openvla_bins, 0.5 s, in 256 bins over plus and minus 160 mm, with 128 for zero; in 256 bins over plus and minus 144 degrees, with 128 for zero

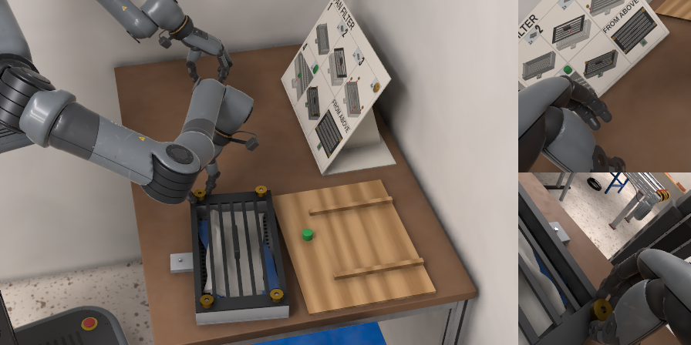R -135 46 1834, 1 75 66, -87 33 -36, 23, tips 17 27 124, 25 68 124, 6 66 125, -13 40 66. L -127 -242 2024, -1 74 67, -99 7 -9, 46, tips 17 -16 124, 26 -78 125, 6 -78 125, -15 -78 121. Base. Camera 1307, -1 -75 -66

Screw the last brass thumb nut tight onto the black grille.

127 129 128 128 145 143 0 130 142 124 127 121 127 128 121 125 128 128 127 128 128 128 128 128 128 122 128 128 128 128 128 128 128 128 128 128 128 128 128 128 128
